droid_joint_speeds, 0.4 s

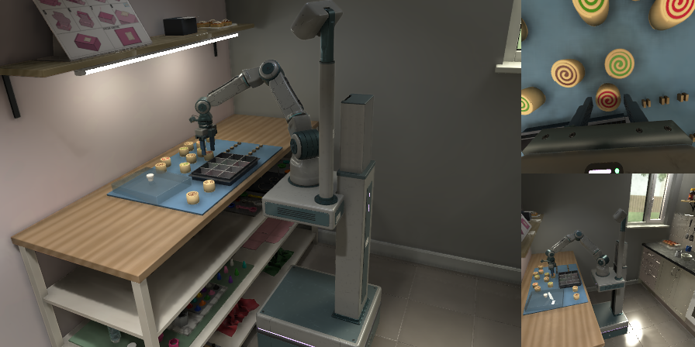R joints -137 -46 -123 96 -43 62 32, 594 -50 56, 0 1 -100, -9 -100 -1, 57. Torso joints 488. Base. Camera -559 1552 781, 44 -80 -40, -89 -46 -6

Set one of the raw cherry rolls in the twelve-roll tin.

[-0.01, -0.01, -0.01, 0.00, -0.01, -0.01, 0.01, 0.53, 0.000, 0.000, 0.000, 0.000]
